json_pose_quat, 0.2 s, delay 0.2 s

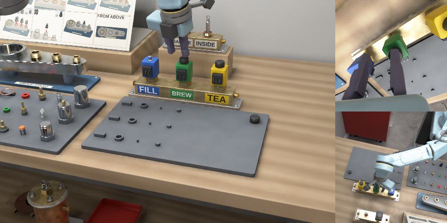R 679 -380 119, 23 -8 -97, -33 -94 0, 31. Camera -237 -680 496, 82 31 -49, 34 -94 -3
{"arm": {"position": [0.679, -0.380, 0.119], "rotation": [0.021, 0.978, -0.167, 0.123], "gripper": 0.031}}

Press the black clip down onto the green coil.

{"arm": {"position": [0.679, -0.381, 0.110], "rotation": [0.018, 0.979, -0.168, 0.117]}}
